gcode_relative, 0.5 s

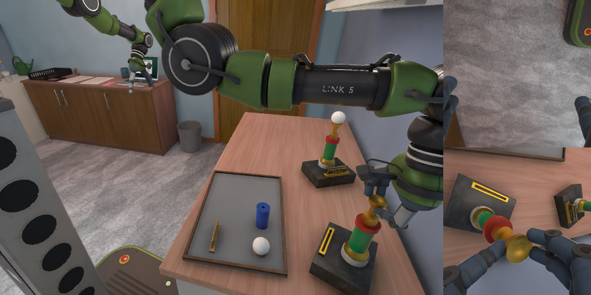R 191 -736 218, 47 15 -87, 82 28 50, 22, tips 0 -19 145, 12 19 146, -12 20 146. L 631 290 223, 0 0 -100, -100 0 0, 126, tips 0 75 145, 12 -74 147, -12 -74 147. Base. Camera -232 -612 535, 77 39 -50, 44 -90 -2

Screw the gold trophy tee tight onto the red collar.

T1 G91 G1 X1.0 Y2.1 Z0.9 A0.4 B-0.4 C-60.1 S7.0
